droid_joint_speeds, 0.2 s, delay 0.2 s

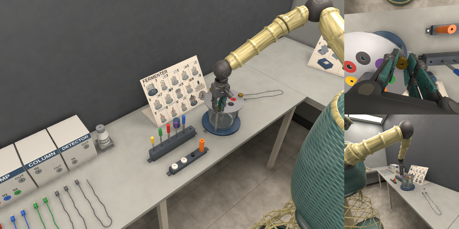R joints 115 24 54 109 -74 -60 93, 671 -14 200, 0 0 -100, 34 94 0, 22. Torso joints 724. Base. Camera -34 775 1112, 60 -42 -68, -59 -80 -3

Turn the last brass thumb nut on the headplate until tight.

[0.06, -0.07, -0.08, -0.02, 0.09, 0.04, 0.66, 1.00, -0.001, 0.000, 0.000, 0.00]
